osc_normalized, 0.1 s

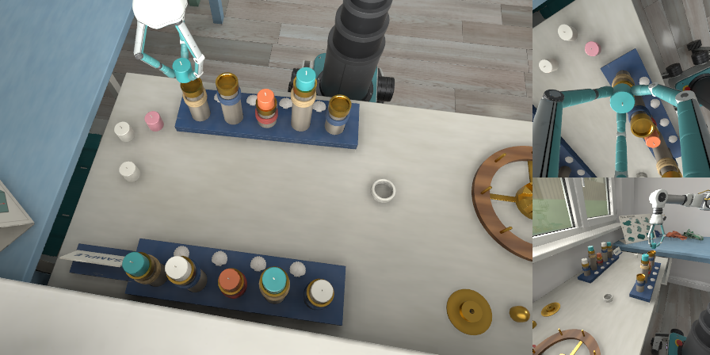R 360 -376 178, 0 -1 -100, -53 85 -1, 29, tips 0 -19 198, 19 12 199, -19 11 199. Base. Camera 812 -128 779, -38 -8 -92, -14 99 -3

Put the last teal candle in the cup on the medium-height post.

[0.000, 0.000, -0.017, 0.000, 0.000, 0.000, 0.83, 0.000, 0.000, 0.000, 0.000, 0.000, 0.000, 0.000, 0.000, 0.000, 0.000, 0.000, 0.000]
